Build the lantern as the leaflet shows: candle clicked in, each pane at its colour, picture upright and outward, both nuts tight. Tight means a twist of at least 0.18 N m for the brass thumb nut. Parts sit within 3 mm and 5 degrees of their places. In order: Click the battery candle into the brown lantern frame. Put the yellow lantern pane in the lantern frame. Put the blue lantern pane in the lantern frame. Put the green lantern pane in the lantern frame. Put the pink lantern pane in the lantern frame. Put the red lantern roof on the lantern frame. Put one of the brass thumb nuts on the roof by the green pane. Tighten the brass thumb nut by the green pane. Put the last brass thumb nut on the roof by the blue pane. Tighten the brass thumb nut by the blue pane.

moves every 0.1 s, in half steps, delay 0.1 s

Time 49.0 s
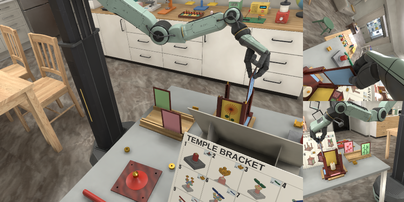C537 R596644458477586455585495447000t519547648i530565649m508566650r486552567e502607525

R500578500
R500584500
R499582501
R499576501
R500566500
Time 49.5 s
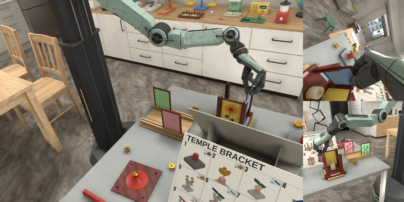C537 R595666458476586455585496447000t519547648i530565649m508566650r486552567e500609526

R500546500
R500528500t500508498i499495499m500495498
R500512500t500503499i500498499m500498499
R500502500500500500500t500500499i500500499m500501500
Rt500500499i500501500
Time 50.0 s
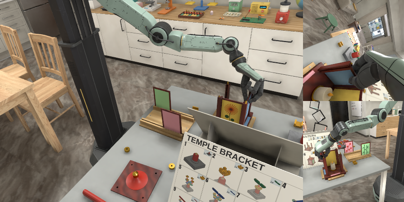C537 R595671458477586455585496447001t519546648i531566649m508566650r486552567e501608526

Rt500499500i500501500m500501500
R500500500i500501500m500501500
Rt500497500i500503500m500503500
Rt501494500i500506500m500506500r500498503
Rr500497507
Rt500496500r500497508
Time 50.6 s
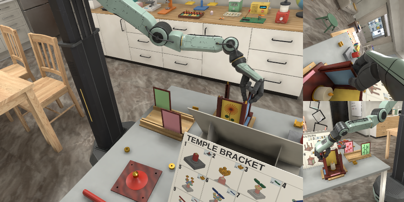C537 R595671458477586455585496447013t520540648i531572649m508573650r487550571e501608526

Ri500502500r500499507
Rm500501500r500499505
hold
Rt500499501r500500502
hold
R500498500
